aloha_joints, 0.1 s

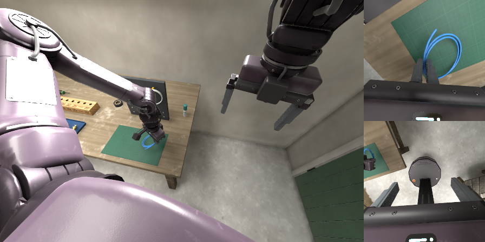R joints 145 17 -102 103 -84 52 173, 375 -23 1257, 0 0 -100, 0 -100 0, 110. L joints -55 131 21 118 -45 2 127, 385 307 887, -1 2 -100, 33 95 1, 7. Torso joints 777. Base. Camera 125 35 1482, 57 27 -77, 43 -90 0
[-0.963, 2.288, 0.358, 2.057, -0.783, 0.040, 2.216, 0.06, 2.538, 0.295, -1.787, 1.796, -1.463, 0.914, 3.018, 1.00, 0.777, 0.000, 0.000, 0.000]

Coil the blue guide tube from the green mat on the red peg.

[-0.793, 2.304, 0.337, 2.108, -0.891, 0.145, 2.092, 0.00, 2.538, 0.295, -1.787, 1.796, -1.463, 0.914, 3.017, 1.00, 0.777, 0.000, 0.000, 0.000]
